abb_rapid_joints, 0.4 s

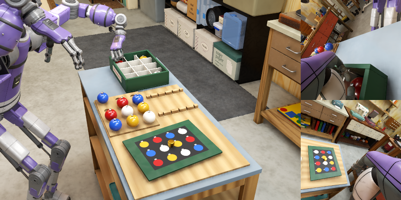R joints 136 54 -50 100 -100 113 -141, 489 -271 408, 0 0 -100, 100 0 0, 96, tips 15 -12 123, 21 106 124, 4 106 125, -13 107 122. L joints 95 98 -77 92 134 -76 -117, 362 455 63, 23 -3 -97, 11 99 -1, 5, tips 17 -33 106, 18 -62 108, 7 -42 70, -10 -42 62. Torso joints 349. Base. Camera 1016 -1058 825, -26 81 -53, 96 29 -2
T_ROB_R: MoveAbsJ [136.5,54.1,-49.8,99.8,-100.0,113.0,-140.9], vmax, fine, tool0;
T_ROB_R: g_MoveTo 96.0;
T_ROB_R: Set_thumb [15.0,-12.0,123.1];
T_ROB_R: Set_index [21.1,105.6,124.2];
T_ROB_R: Set_middle [4.0,106.3,125.3];
T_ROB_R: Set_ring [-12.5,106.7,121.6];
T_ROB_L: MoveAbsJ [94.9,98.1,-77.3,92.1,133.9,-76.3,-117.1], vmax, fine, tool0;
T_ROB_L: g_MoveTo 4.5;
T_ROB_L: Set_thumb [17.5,-32.7,106.1];
T_ROB_L: Set_index [17.8,-62.1,107.9];
T_ROB_L: Set_middle [6.8,-42.4,70.3];
T_ROB_L: Set_ring [-10.4,-41.9,61.5];
Set_torso [348.6];
Set_base [0.0,0.0,0.0];

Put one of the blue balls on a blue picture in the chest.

T_ROB_R: MoveAbsJ [136.5,54.1,-49.8,99.7,-100.0,112.9,-141.0], vmax, fine, tool0;
T_ROB_L: MoveAbsJ [97.0,99.3,-71.5,98.0,132.7,-79.2,-108.7], vmax, fine, tool0;
T_ROB_L: g_MoveTo 4.8;
T_ROB_L: Set_thumb [17.6,-32.3,106.1];
T_ROB_L: Set_index [17.5,-62.1,107.8];
T_ROB_L: Set_middle [6.1,-43.9,74.4];
T_ROB_L: Set_ring [-10.3,-40.7,64.8];
